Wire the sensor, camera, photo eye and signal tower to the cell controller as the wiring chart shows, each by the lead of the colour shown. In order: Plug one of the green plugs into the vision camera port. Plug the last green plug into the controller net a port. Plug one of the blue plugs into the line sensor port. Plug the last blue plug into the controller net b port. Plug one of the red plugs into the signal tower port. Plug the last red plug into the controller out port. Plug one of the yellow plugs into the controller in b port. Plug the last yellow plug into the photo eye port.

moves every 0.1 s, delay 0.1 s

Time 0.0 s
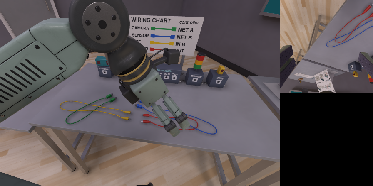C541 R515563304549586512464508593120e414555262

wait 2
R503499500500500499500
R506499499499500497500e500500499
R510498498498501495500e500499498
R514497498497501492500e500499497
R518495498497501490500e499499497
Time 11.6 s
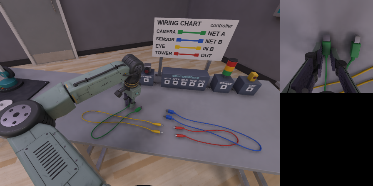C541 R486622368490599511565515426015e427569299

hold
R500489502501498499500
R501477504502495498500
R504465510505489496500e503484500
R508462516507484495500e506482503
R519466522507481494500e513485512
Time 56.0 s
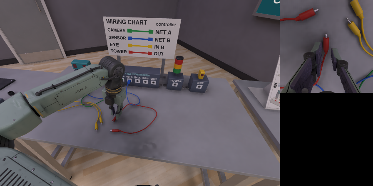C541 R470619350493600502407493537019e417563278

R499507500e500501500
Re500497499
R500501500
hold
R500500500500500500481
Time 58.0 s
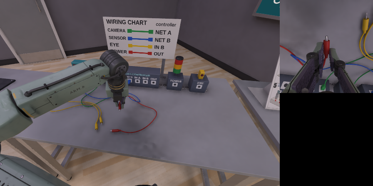C541 R477607356494596529402499481011e417557274

R535495512507467485500e511494522
R535497511504467483500e512496524
R534498511502467483500e513496525
R535498511502467483500e515496526
R535498510501468483500e516497525
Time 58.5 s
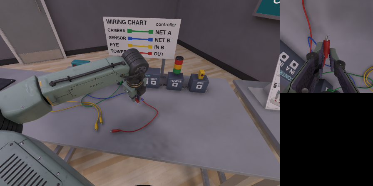C541 R495605362498593537434527430011e423553286

R534498510500468483500e516497524
R535499511500467483500e518497525
R535500511500467483500e519498524
R534500511499468483500e519499523
R534500512499468483500e520500523
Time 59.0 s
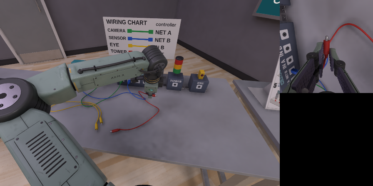C541 R514604368504592538495538408011e433552300

R534501513498467483500e521501523
R533503514497467483500e522502522
R532504516495468482500e522506522
R531504516491470481500e521511522
R529506517486471481500e520516522
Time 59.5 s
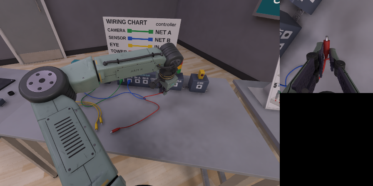C541 R532605375510593536558524422011e445552312

R526507517482473481500e518520520
R522508516480476481500e516523518
R518508515479479483500
R514508515478482484500
R511509515479484486500
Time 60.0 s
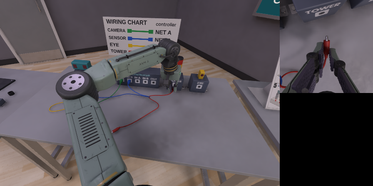C541 R545609384529595513589479459011e455563322

R507509515482487489500
R505509513486491492500
R503506508493495495500
hold
R500499500500499500500
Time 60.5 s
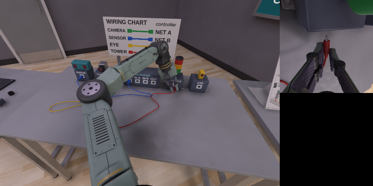C541 R549613390545589493588455487011e462573328

hold
hold
R501500505
R503500509500499501500
R503501510e510496504
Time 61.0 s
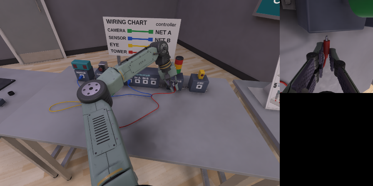C541 R549613391545589493588454488011e463573328

R502501509500499500500e508495503
R501500508e507497503
R501500509e507501503
R501500511
R501500512
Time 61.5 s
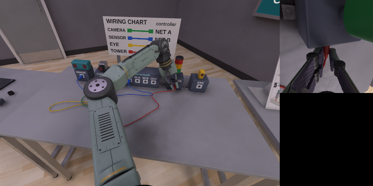C541 R550613395544589492589455489011e467572330

R501500509
hold
R500500503
R499500499
hold
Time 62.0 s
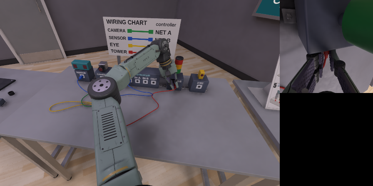C541 R550613397544589491589455489011e469573331

hold
R499499499500499500516
hold
hold
R500500500
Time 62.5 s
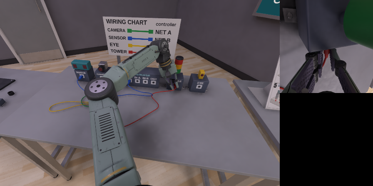C541 R550613396545589493589455490016e467573330

hold
hold
hold
hold
R495490496501497503500
R490481492503493506500
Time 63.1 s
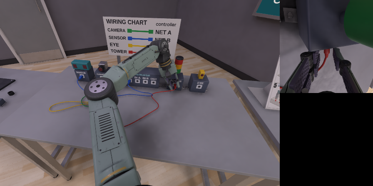C541 R550613396545589493589455490027e467573330

R487478487506488508500e480471487
R486483484507484510500
R480489482508480511500
R474494482509478510500
R468497482509477508500
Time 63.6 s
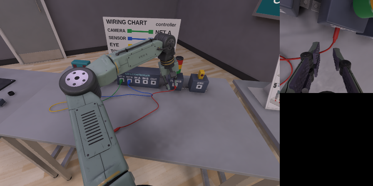C541 R541604388527595516595471512027e457559322

R463498481509475506500e471484473
R457499478508471503500e467498473
R452499476506468500500e465505471
R449499475503466496500
R449500474500467493500
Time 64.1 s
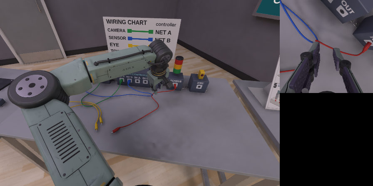C541 R519603377507592538579471554027e440553307

R448501474498467492500
R449501474498467492500e473497459
R449501474498467492500e476496457
R448501474498467492500e478499456
R448501475497468491500e481502457
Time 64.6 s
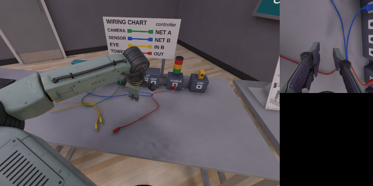C541 R491604363497592539530464588027e424552286

R449501475495468491500e484502459
R448501474492467491500e487502462
R448502473489467491500e491502467
R449503474487466491500e495498472
R451502475486467492500e497497477
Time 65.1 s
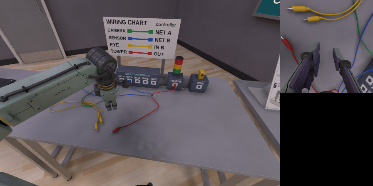C541 R464604350493597523469476592027e415554264

R457501479487474494500e499496483
R468501484491482497500
R481501491495490499500
hold
hold
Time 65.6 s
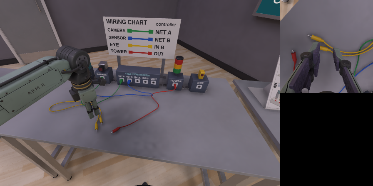C541 R447605341496600506437493577027e414552255

R501500500
hold
R500500500 B499496500
B497487500
B494478500
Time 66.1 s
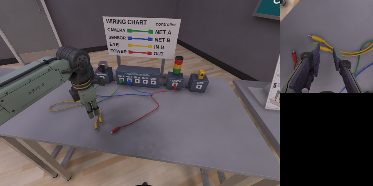C541 R447605341496600505437493577027e414552255

B492470500
B491465500
B491463500
B491463500
B491466500
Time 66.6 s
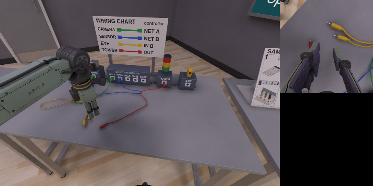C541 R447605341496600506437493577027e412552256

B493472500
B495480500
B497488500
hold
hold
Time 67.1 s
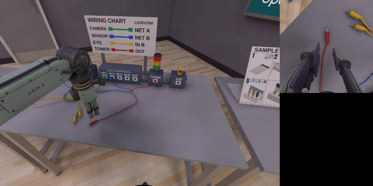C541 R447605341495600506437493577027e414552255

hold
hold
hold
hold
R499513501500500500491
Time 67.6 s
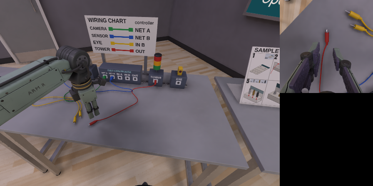C541 R447605341496600506437493577027e414552255

R497526502
R497533503
R498531502
R499524501e498508501
R499516501
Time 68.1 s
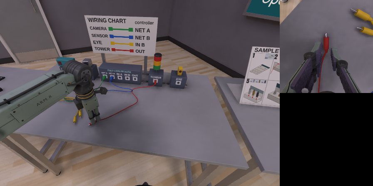C541 R446618342496600505437493577018e412559256

R499509501
R499506500
R500504500
hold
R500500500
